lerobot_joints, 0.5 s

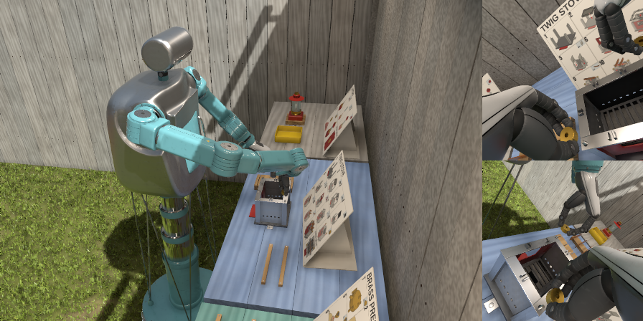R joints 80 14 -98 56 -56 62 101, 491 -25 174, 0 0 -100, -31 95 0, 18, tips 15 29 124, 24 62 125, 6 62 125. L joints 32 26 -60 125 1 -112 82, 378 129 173, 0 0 -100, -92 -40 0, 18, tips 16 -31 124, 24 -63 125, 6 -63 124. Torso joints 440. Base. Camera 612 -1353 1073, -19 85 -50, 98 20 -3
{"right_j1.pos": 79.6, "right_j2.pos": 13.9, "right_j3.pos": -98.3, "right_j4.pos": 56.4, "right_j5.pos": -56.5, "right_j6.pos": 61.7, "right_j7.pos": 101.0, "right_grip.pos": 18, "right_thumb_x.pos": 15.1, "right_thumb_y.pos": 29.1, "right_thumb_z.pos": 124.2, "right_index_x.pos": 24.3, "right_index_y.pos": 61.9, "right_index_z.pos": 125.4, "right_middle_x.pos": 5.8, "right_middle_y.pos": 61.6, "right_middle_z.pos": 124.6, "left_j1.pos": 31.7, "left_j2.pos": 25.8, "left_j3.pos": -60.2, "left_j4.pos": 125.4, "left_j5.pos": 1.2, "left_j6.pos": -112.5, "left_j7.pos": 82.1, "left_grip.pos": 18, "left_thumb_x.pos": 15.7, "left_thumb_y.pos": -30.7, "left_thumb_z.pos": 124.0, "left_index_x.pos": 23.8, "left_index_y.pos": -63.4, "left_index_z.pos": 124.9, "left_middle_x.pos": 5.7, "left_middle_y.pos": -63.2, "left_middle_z.pos": 124.2, "t1.pos": 440.3, "forward.pos": 0.0, "left.pos": 0.0, "turn_left.pos": 0.0}

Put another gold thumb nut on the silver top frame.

{"right_j1.pos": 79.2, "right_j2.pos": 13.8, "right_j3.pos": -98.2, "right_j4.pos": 55.9, "right_j5.pos": -56.4, "right_j6.pos": 61.7, "right_j7.pos": 100.5, "right_grip.pos": 3, "right_thumb_x.pos": 16.3, "right_thumb_y.pos": 43.7, "right_thumb_z.pos": 120.3, "right_index_x.pos": 22.6, "right_index_y.pos": 52.5, "right_index_z.pos": 122.5, "right_middle_x.pos": 6.2, "right_middle_y.pos": 56.5, "right_middle_z.pos": 123.0, "left_j1.pos": 31.6, "left_j2.pos": 25.7, "left_j3.pos": -60.4, "left_j4.pos": 124.9, "left_j5.pos": 0.9, "left_j6.pos": -112.2, "left_j7.pos": 82.1, "left_grip.pos": 3, "left_thumb_x.pos": 16.7, "left_thumb_y.pos": -43.1, "left_thumb_z.pos": 120.7, "left_index_x.pos": 22.8, "left_index_y.pos": -57.7, "left_index_z.pos": 123.7, "left_middle_x.pos": 6.3, "left_middle_y.pos": -56.7, "left_middle_z.pos": 121.2, "t1.pos": 440.3, "forward.pos": 0.6, "left.pos": -0.7, "turn_left.pos": -0.1}
